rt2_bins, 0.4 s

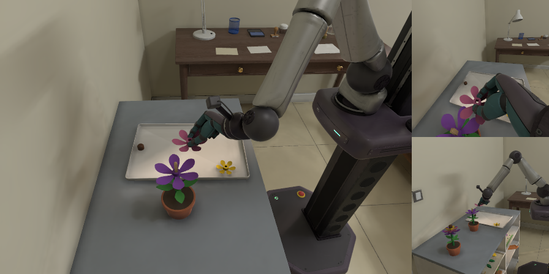R 598 60 1034, 65 -10 -75, -14 -99 0, 8, tips 15 29 125, 16 60 127, 6 44 68, -10 41 60, -21 40 54. Base. Camera 672 592 1533, -15 -72 -68, -98 19 2

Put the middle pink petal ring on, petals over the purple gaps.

0 153 159 125 128 129 143 255 128 128 128 128 128 128 128 128 128 128 128 128 128 128 128 128 128 128
